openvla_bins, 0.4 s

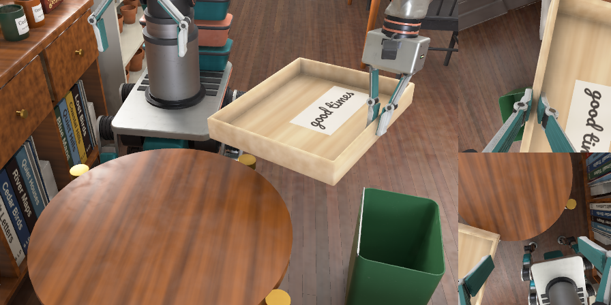R -167 -194 876, 0 80 60, -99 -9 11, 144. L 294 -55 902, -8 89 44, -77 -34 54, 10. Camera 648, 0 -80 -60

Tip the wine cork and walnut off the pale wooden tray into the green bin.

128 128 128 128 128 128 255 60 148 107 128 81 102 0
